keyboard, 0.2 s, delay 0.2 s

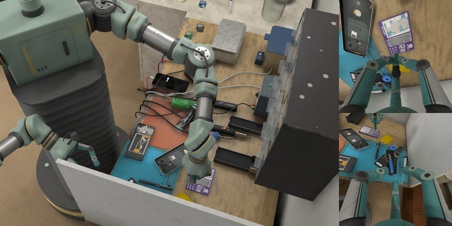R -249 1118 552, 78 50 -38, -51 15 -85, 36, tips 0 -26 146, 23 13 147, -22 12 146. L 104 1171 555, 0 100 0, 99 0 -10, 6, tips 0 14 146, 9 -5 147, -8 -3 146. Base. Camera 1259, 1 82 58, 100 -1 0

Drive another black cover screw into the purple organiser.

L> d2 r2 s1 z11
